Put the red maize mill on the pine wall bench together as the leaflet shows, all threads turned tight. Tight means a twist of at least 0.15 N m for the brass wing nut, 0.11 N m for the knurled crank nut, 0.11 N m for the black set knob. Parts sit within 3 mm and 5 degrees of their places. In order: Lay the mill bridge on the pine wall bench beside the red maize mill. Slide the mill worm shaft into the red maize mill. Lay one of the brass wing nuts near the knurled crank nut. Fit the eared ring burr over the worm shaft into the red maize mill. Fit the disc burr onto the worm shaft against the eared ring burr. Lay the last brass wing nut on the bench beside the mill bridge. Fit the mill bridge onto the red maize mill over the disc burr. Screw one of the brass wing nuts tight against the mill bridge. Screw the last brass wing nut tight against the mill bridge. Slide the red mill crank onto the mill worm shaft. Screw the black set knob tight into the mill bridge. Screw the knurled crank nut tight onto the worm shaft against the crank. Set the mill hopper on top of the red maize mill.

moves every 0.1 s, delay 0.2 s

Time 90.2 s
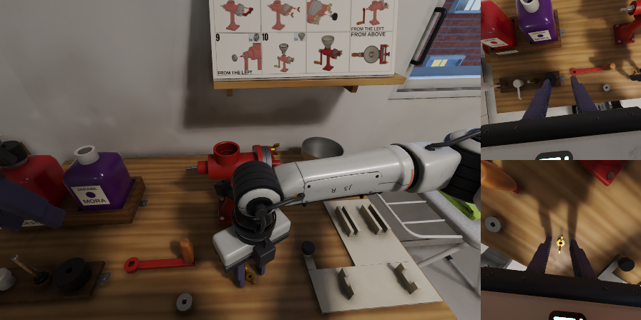C538 R505620301500600500586500550040e580544305 L426564297497594534600500510044e367527240 E494538

R500500500
R500500500500500500460 L500500500500500500496
hold
hold
hold
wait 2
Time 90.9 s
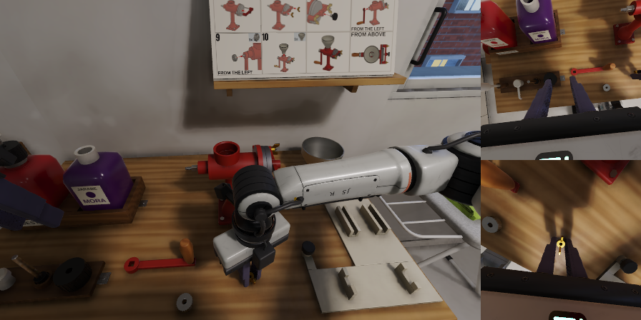C538 R505620301500600500586500551016e580544305 L426564297497594534600500510040e367527240 E494538

R500498500 L500500500500499500500
R500489500 L500503501499492499500
R501479501499501501500 L500505501499484498500
R506474504495504507500 L501507502498476497500
R512473507491507514500 L501509502497471497500
R516476509488510519500 L502510502497468497500e507493517
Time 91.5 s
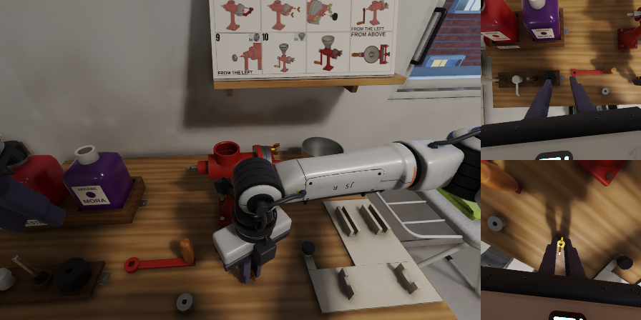C538 R506614302498600499587502550016e585541304 L426565298493594532596498526040e369526244 E494538

R518480510486511521500 L501510501498468496500
R518482511486511521500 L501509501498468496500
R518481512486512521500 L501510502498468496500
R518480512486512521500 L502510502498468496500e507492510
R518479513486511521500 L502510501497469496500e507490508
